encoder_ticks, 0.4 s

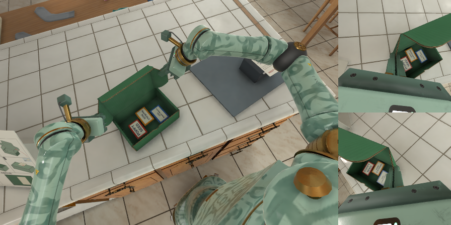R joints 86 44 -68 102 96 -81 43, 582 -140 1119, 50 39 -77, 61 -79 -1, 2. L joints 79 41 -59 102 96 -87 42, 582 137 1120, 49 -41 -77, -63 -78 1, 2. Torso joints 357. Base. Camera 230 85 1648, 35 -24 -91, -64 -77 -5
3025,2544,1270,3211,3144,1127,2539,2,2949,2516,1377,3205,3141,1059,2521,2,357,0,0,2048

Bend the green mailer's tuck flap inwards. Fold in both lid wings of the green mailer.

3074,2468,1182,3265,2976,993,3011,0,2997,2450,1281,3267,2968,937,2976,0,357,0,0,2048
